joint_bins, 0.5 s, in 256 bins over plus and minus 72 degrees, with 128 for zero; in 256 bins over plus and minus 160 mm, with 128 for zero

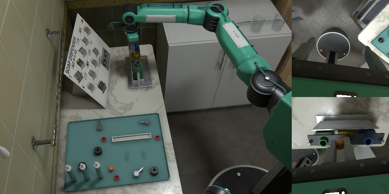R joints 79 109 -79 75 93 -91 -15, 258 -861 194, -1 0 -100, -32 -95 1, 17. L joints 104 13 -80 83 -77 105 -107, 578 -17 360, 0 0 -100, 0 -100 0, 110. Torso joints 631. Base. Camera 793 47 1175, -34 -50 -79, -83 56 0

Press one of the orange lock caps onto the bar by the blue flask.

129 123 126 91 126 128 109 18 128 128 128 128 128 128 128 255 128 128 128 128
